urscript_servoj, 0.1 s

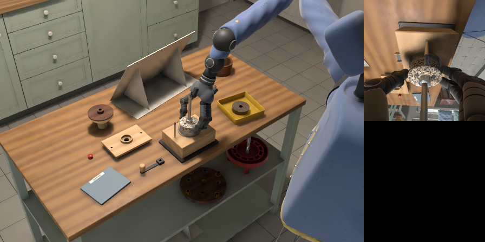R joints 113 50 -116 129 -50 1 11, 645 -127 967, 17 38 -91, -92 40 0, 72, tips 0 -47 176, 15 47 178, -15 48 178. Torso joints 661. Camera 24 1093 2122, 36 -67 -64, -87 -49 1
servoj([1.9771, 0.8762, -2.0327, 2.2518, -0.8757, 0.0214, 0.1952])
rq_move(135)
set_thumb([0.000, -0.047, 0.176])
set_index([0.015, 0.047, 0.178])
set_middle([-0.015, 0.048, 0.178])
set_torso([0.661])

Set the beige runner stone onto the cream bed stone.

servoj([1.9794, 0.8787, -2.0317, 2.2540, -0.8769, 0.0212, 0.1955])
rq_move(129)
set_thumb([0.000, -0.049, 0.176])
set_index([0.015, 0.050, 0.178])
set_middle([-0.015, 0.051, 0.178])
